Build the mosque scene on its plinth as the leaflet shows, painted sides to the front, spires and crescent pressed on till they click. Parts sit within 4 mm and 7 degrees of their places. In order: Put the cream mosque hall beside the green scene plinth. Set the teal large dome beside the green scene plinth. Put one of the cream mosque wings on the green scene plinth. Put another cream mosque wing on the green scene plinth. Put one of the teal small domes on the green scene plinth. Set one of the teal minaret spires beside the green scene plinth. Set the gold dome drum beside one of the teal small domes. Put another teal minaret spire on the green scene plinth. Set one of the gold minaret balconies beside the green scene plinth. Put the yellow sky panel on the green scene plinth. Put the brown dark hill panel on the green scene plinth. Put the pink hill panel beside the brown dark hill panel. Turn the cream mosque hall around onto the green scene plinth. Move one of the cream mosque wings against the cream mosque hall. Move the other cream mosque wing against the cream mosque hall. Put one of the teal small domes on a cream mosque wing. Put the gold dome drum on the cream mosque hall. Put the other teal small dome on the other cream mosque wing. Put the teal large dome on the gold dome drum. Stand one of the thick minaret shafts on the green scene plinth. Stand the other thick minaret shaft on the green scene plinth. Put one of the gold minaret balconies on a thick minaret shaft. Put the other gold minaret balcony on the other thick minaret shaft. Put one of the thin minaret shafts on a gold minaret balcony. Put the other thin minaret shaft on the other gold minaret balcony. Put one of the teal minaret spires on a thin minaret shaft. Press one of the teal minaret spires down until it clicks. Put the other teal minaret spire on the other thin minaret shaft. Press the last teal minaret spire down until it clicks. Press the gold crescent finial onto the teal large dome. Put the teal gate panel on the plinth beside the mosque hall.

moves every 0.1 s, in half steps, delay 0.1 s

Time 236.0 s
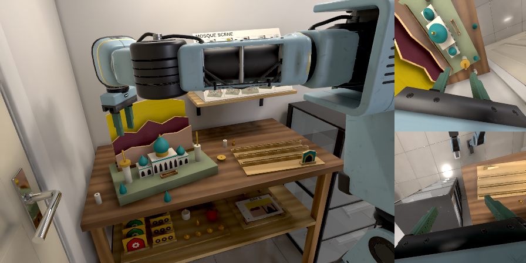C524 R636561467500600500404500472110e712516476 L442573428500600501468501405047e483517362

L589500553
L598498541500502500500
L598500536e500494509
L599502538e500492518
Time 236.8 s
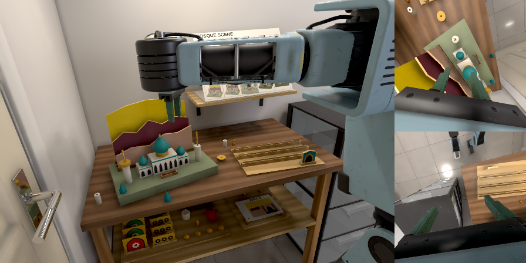C524 R636561467500600500404500472110e712516476 L482574447499600500467500406047e483516370

L599506538
L597514537
L591530536e511504555
L584548530
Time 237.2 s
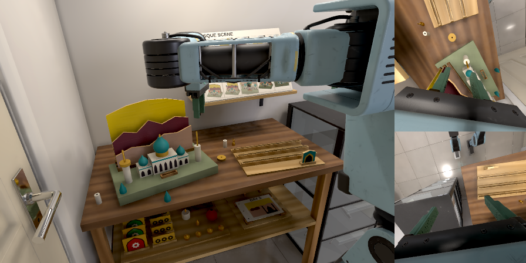C524 R636561467500600500404500472110e712516476 L504576455499600500467500406047e485517381

L569568524
L550586519
L532596513
L514602506500500500500
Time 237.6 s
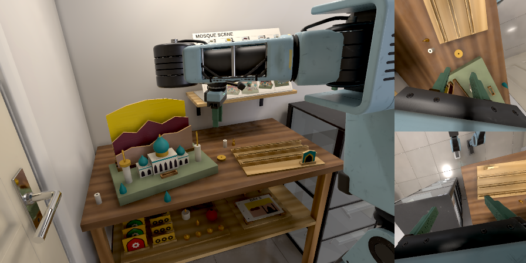C524 R636561467500600500404500472110e712516476 L517592460499600500467500406047e488524390

L505602502500500500508
L500598500
L499584498e512528514
L499566498
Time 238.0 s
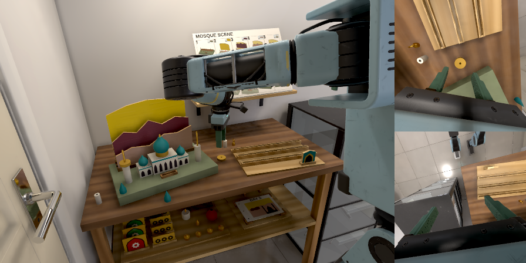C524 R636561467500600500404500472110e712516476 L518614461500600500467499406055e491532394

L500542500
hold
L500502500
hold
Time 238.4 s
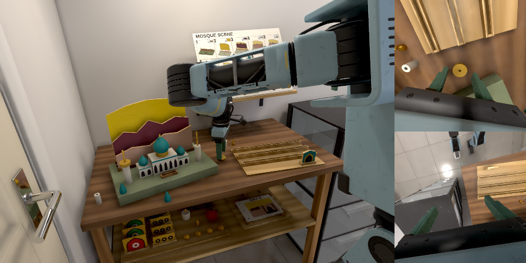C524 R636561467500600500404500472110e712516476 L519621461500600500467500406055e492534395

hold
L500514500
L501526502
L501526502
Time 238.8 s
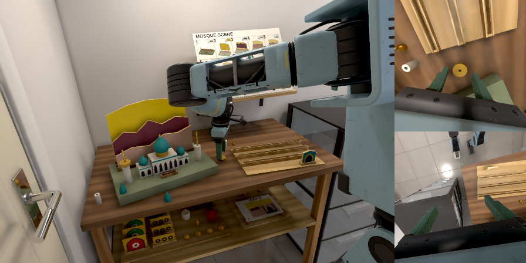C524 R636561467500600500404500472110e712515476 L519622461500600500467500406055e492535395

L501518502
L502514499
L499510498
hold
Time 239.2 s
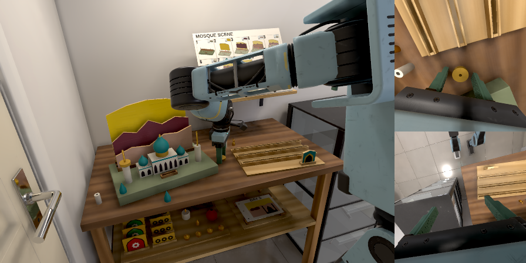C524 R636561467500600500404500472110e712516476 L519627461500600500467500406055e493537396

hold
L500500500500500500460
L500500500500500500460
L500500500500500500460
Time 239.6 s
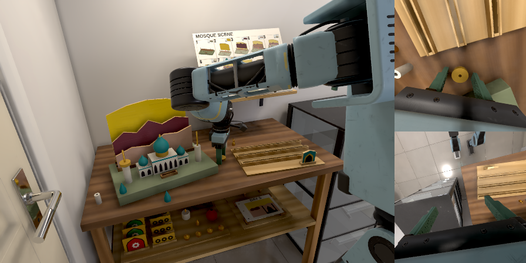C524 R636561467500600500404500472110e712516476 L519627461500600500467500406048e493537396

L500500500500500500465
hold
hold
L497468499
L491436496
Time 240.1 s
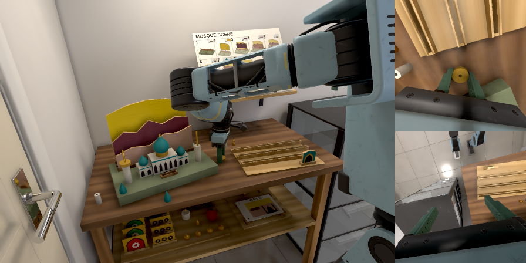C524 R636561467500600500404500472110e712516476 L519627461500600500467500406035e492536396

L482410491
L475402484
L471396484
L468396483499500498500
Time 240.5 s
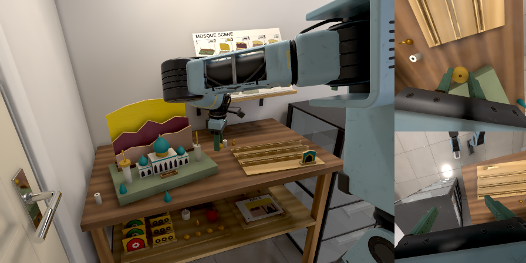C524 R636561467500600500404500472110e712516476 L514607458499600501467500406035e487527388

L465396480
L458404477
L445428468e487468450
L435458462
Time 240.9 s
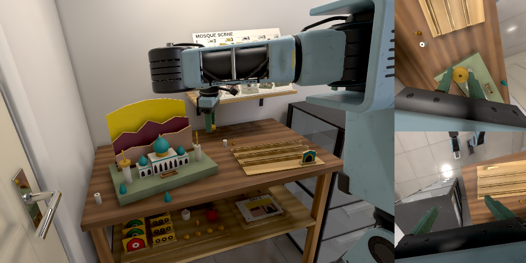C524 R636561467500600500404500472110e712516476 L506585454500600501467501406035e484519377

L443494469
L462522479
L482522491
hold
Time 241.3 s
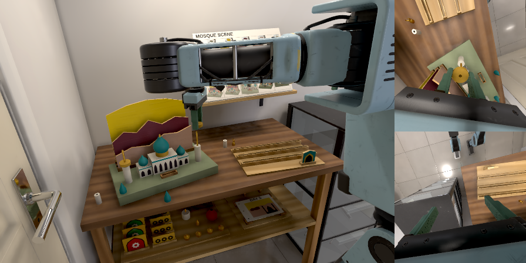C524 R636561467500600500404500472110e712516476 L495585447500600500467500406035e483519371

hold
hold
hold
L500504500
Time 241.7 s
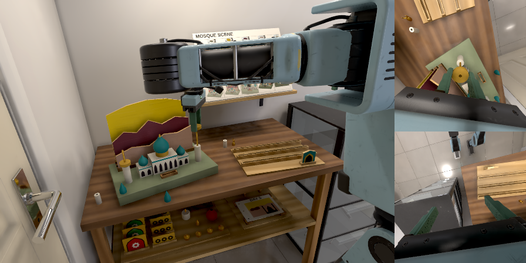C524 R636561467500600500404500472110e712515476 L495585448500600500467500406035e483519371

L500508500
L499508498
L500508500
L500508500
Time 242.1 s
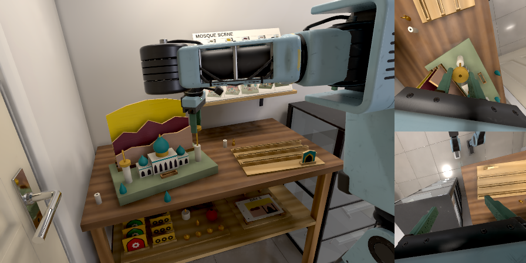C524 R636561467500600500404500472110e712515476 L495587447500600500467500406035e483520371

L500508500
L500506500
L500506500
L500506500
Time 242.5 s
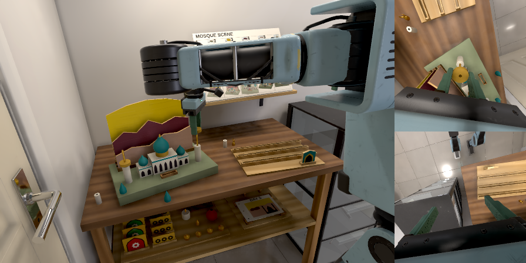C524 R636561467500600500404500472110e712515476 L495589447500600500467500406035e483520372

L500506500
L500504500
hold
hold
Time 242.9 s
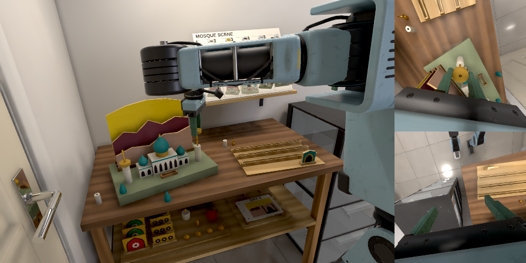C524 R636561467500600500404500472110e712515476 L495589447500600500467500406035e483520372

L500528500
L500554500
L500556500
L499542498
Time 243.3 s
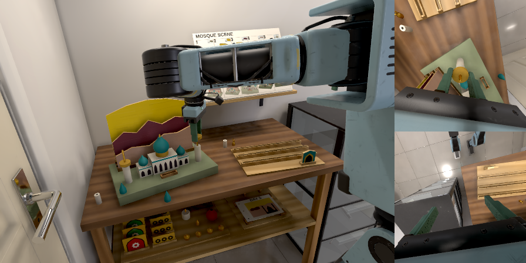C524 R636561467500600500404500472110e712516476 L495598448500600500467500406035e484523373

L499528498
L500516500
hold
hold
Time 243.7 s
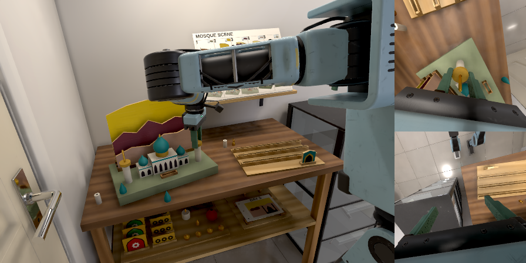C524 R636561467500600500404500472110e712515476 L495602448500600500467500406035e484524374

L502502499500498500512
hold
L500500500500500500500
hold
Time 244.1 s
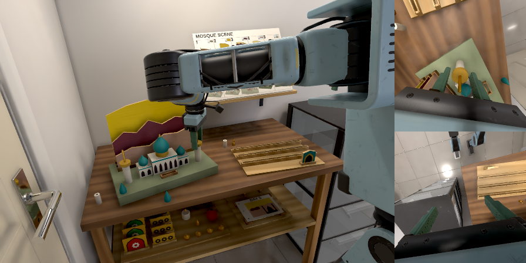C524 R636561467500600500404500472110e712515476 L495602447500600500468500405047e484524374

L500494500
L500470500
L500438500
L501412502501504502500
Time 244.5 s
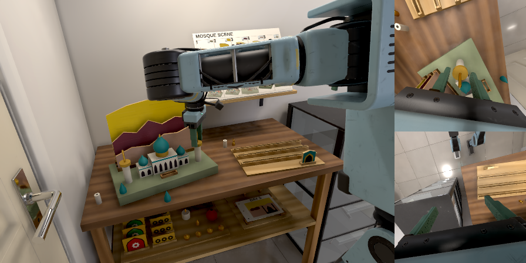C524 R636561467500600500404500472110e712515476 L495595447500600500467500405047e483522372

L502400504504508503500
L509400513505520504500e498468496
L516408526507530505500
L532430549508536507500
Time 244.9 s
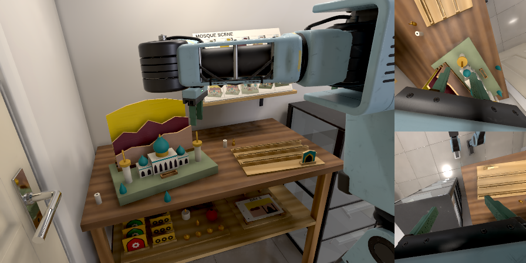C524 R636561467500600500404500472110e712516476 L497574450497600505454503411047e483516371

L549460567509536509500
L556500577509536509500
L556530577509534509500
L549556567509534509500
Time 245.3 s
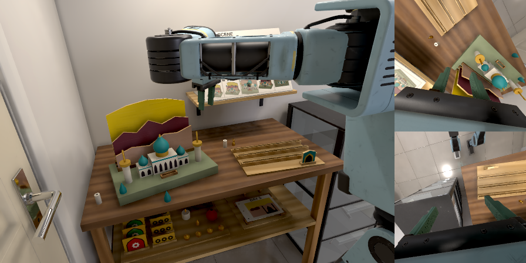C524 R636561467500600500404500472110e712516476 L508572466493599513432504427047e486516385

L542572559511536508500
L538582550511536508500e518526543
L533588546511536508500e518528538
L532588544512536510500
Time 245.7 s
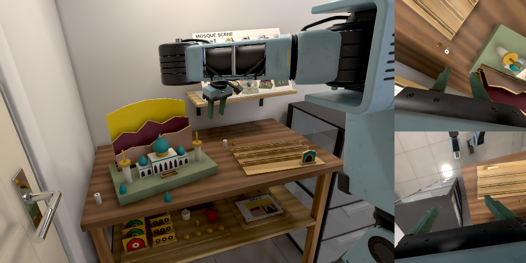C524 R636561467500600500404500472110e712515476 L517589477492597522415504448047e490522395

L530592541511534508482
L529590539511534508500
L526586536509534509500
L523570531508528507500
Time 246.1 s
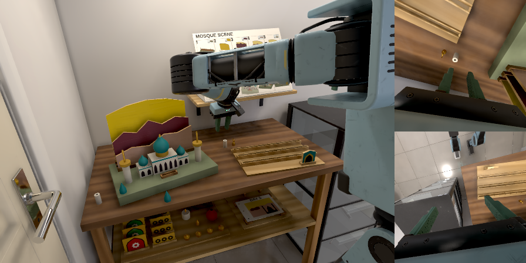C524 R636561467500600500404500472110e712515476 L523608486492595531404501472029e495531403

L517552523507520505500
L507530510
L501510502
hold
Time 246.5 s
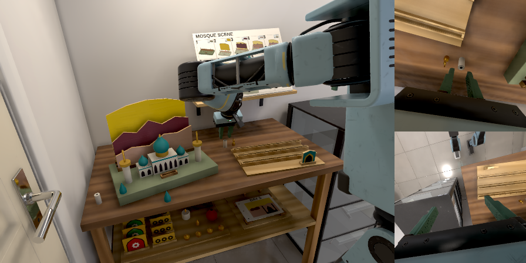C524 R636561467500600500404500472110e712515476 L526615489493594534402500480029e497535405

L500500500500502500500
hold
hold
L498522501
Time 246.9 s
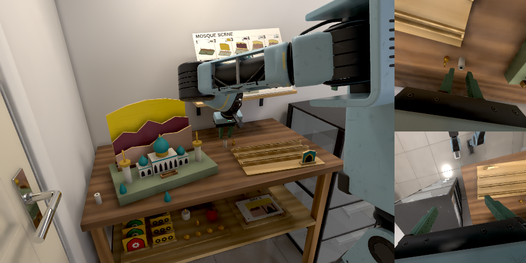C524 R636561467500600500404500472110e712515476 L526615489493594534402500481029e497535405

L498542501
L500546500
L498534501
L500520500
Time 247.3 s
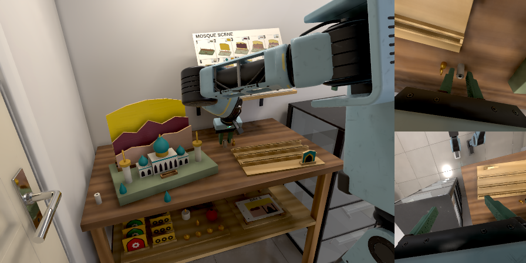C524 R636561467500600500404500472110e712515476 L526624489493594534402500481029e499539407

L502510499
L502504499
hold
hold
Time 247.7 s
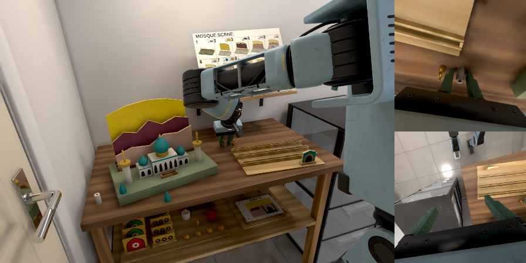C524 R636561467500600500404500472110e712515476 L526625489493594534402500481029e500540407

L498500501500500500472
hold
hold
hold
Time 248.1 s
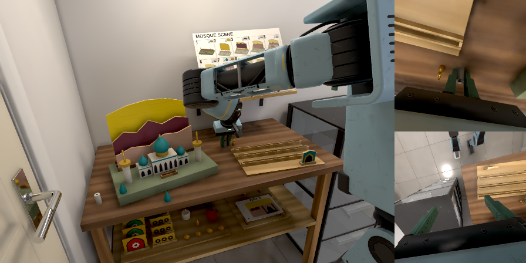C524 R636561467500600500404500472110e712515476 L526625489493594534402500481016e500540407

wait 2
L496472493
L489442483
L476424467
L464424449499500498500
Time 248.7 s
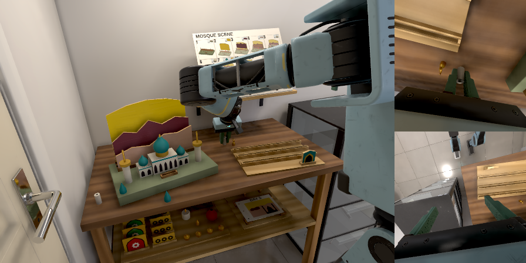C524 R636561467500600500404500472110e712515476 L524617487493594535402500481016e495534402

L454426438
L449432434
L448436430
L447436429
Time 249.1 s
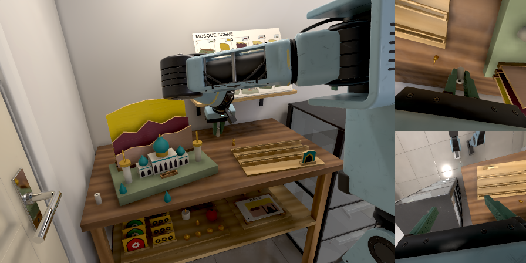C524 R636561467500600500404500472110e712516476 L514601473493594535402500481016e486526384

L447438429
L448438430
L450442431
L453450437
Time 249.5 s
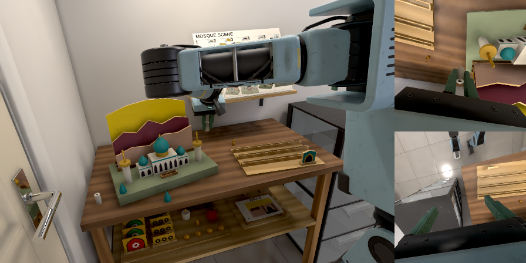C524 R636561467500600500404500472110e712515476 L502587458493594535402500481016e483520364

L462474450
L475496466
L486506482
hold
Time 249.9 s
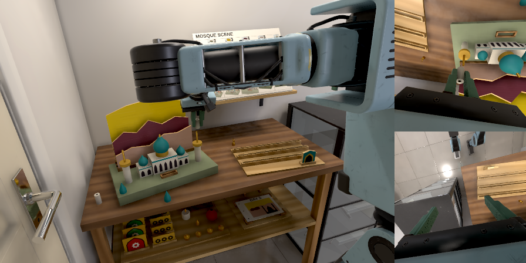C524 R636561467500600500404500472110e712516476 L495583448494594534402500481016e483518354

hold
hold
L500502500
L501506502
L499510503
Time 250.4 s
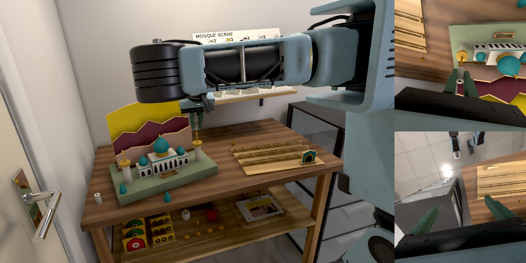C524 R636561467500600500404500472110e712515476 L495584448493594534402500481016e483519354

L498508501
L500508500
L500508500
L500508500
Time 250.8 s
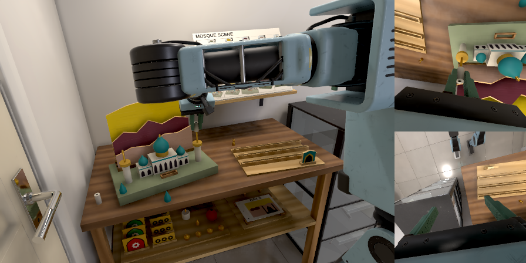C524 R636561467500600500404500472110e712515476 L495586448494594534402500481016e483519355

L500506500
L500506500
L500506500
L500506500
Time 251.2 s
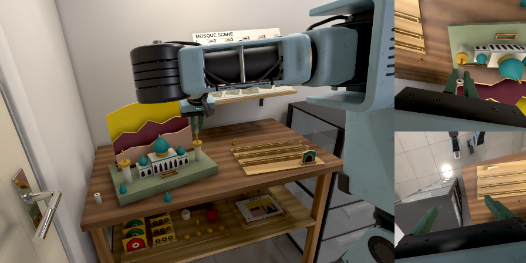C524 R636561467500600500404500472110e712515476 L495587448493594534402500481016e483519355

hold
hold
hold
L500518500
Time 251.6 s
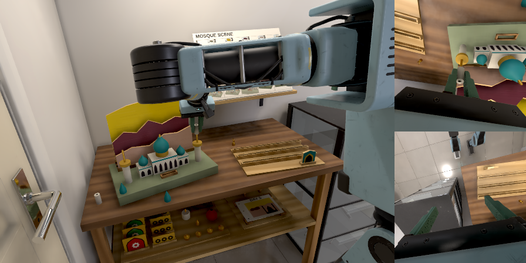C524 R636561467500600500404500472110e712515476 L495588448493594534402500481016e483519355

L500536500
L500538500
L499530498
L499520498
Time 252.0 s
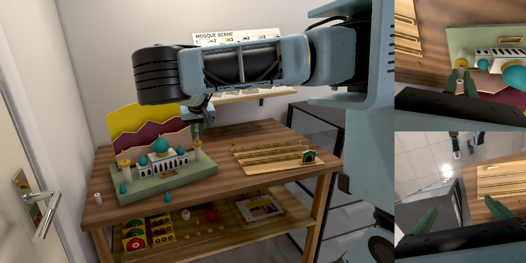C524 R636561467500600500404500472110e712516476 L495594449494594534402500481016e483520357

L500514500
hold
hold
hold
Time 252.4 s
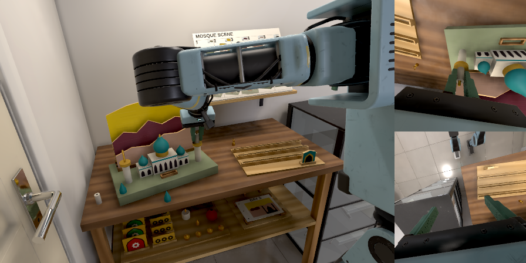C524 R636561467500600500404500472110e712515476 L495596449494594534402500481016e483521357

L500500500500498500512
hold
hold
hold
L500484500
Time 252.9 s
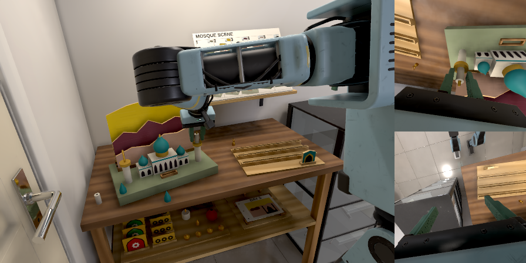C524 R636561467500600500404500472110e712515476 L495596449493594534402500480028e483521357

L500456500
L499426498500498500500
L498408496500492500500
L492400493500486500500
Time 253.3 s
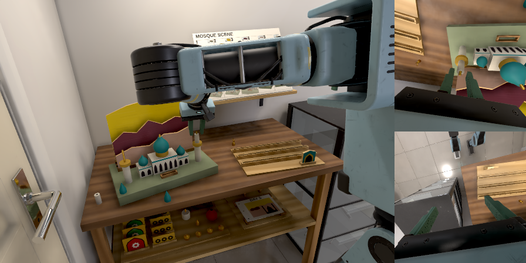C524 R636561467500600500404500472110e712515476 L495585448493594534402500479028e483519354

L483400484500480500500
L471408470500478500500
L455420454500478500500
L443440439500478500500
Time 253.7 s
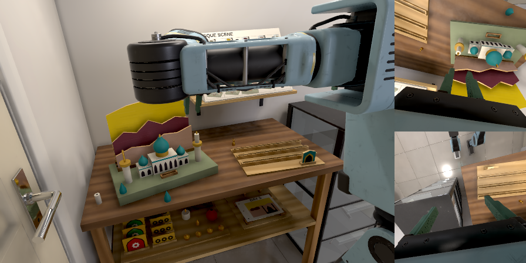C524 R636561467500600500404500472110e712515476 L491566445488594533406500467028e484516350

L436462430500476500500e514502436
L429482425498476501500e517510434
L426498424497476499500e520512435
L423506427500476500500e522510439
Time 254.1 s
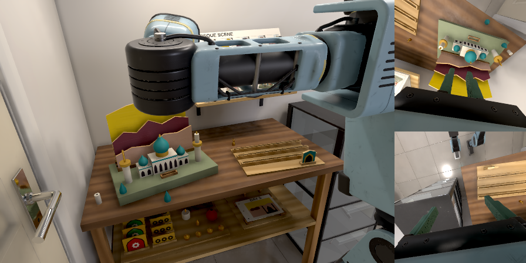C524 R636562467500600500404500472110e712516477 L475557428482594530414500449028e488517332

L421524431500478500500
L420540438498478501500
L420548447498476501500
L420558461500476500500
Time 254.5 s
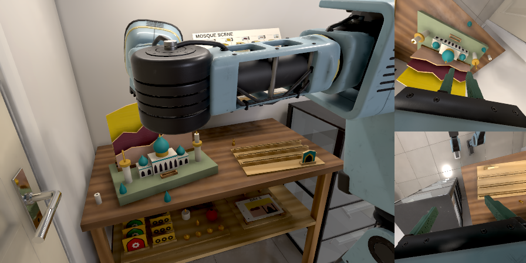C524 R636561467500600500404500472110e712516476 L458563414477594526424500435028e492518324

L423568470500476500500
L428576479501478502500
L430580487501478502500
L432582491498476501500
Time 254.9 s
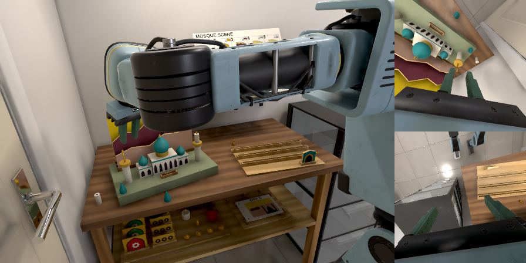C524 R636561467500600500404500472110e712515476 L442578407473594522436500423028e490517327

L434584494498476501500
L435584496501476502500
L435584496501476502500
L436582495501478502508
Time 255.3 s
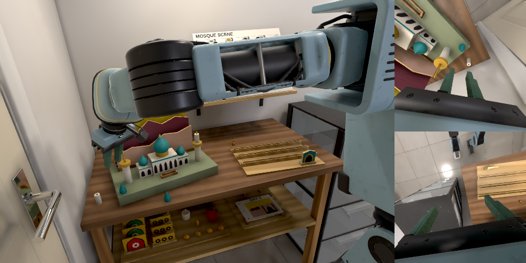C524 R636561467500600500404500472110e712515476 L427596406470594516451500413028e486518339

L439578496500478500500
L448568496500482500500
L459554499501486502500
L473534501501490502500
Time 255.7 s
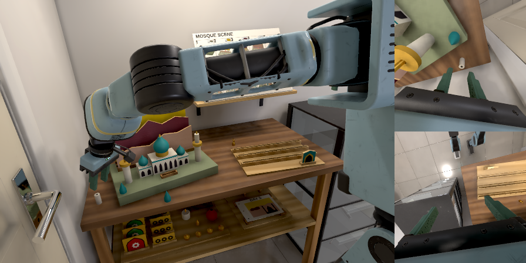C524 R636561467500600500404500472110e712515476 L416611404468594512463500407036e483522351

hold
hold
L501500502
hold
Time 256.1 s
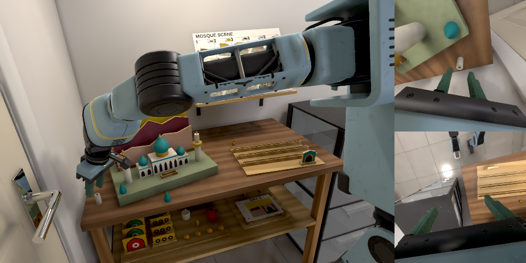C524 R636561467500600500404500472110e712515476 L413615404467594511468500405036e483524357

hold
hold
L502522504
L501542506
L498546505e501520536
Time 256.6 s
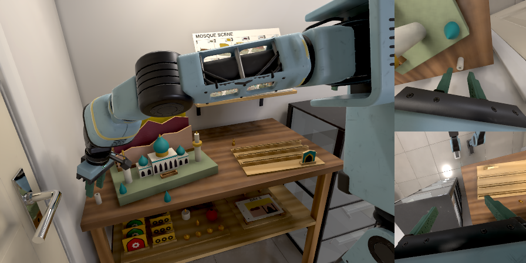C524 R636561467500600500404500472110e712515476 L413619405467594511468500405036e483527360

L498534501e501516527
L500520500500502500500e501512515
L499510498
hold
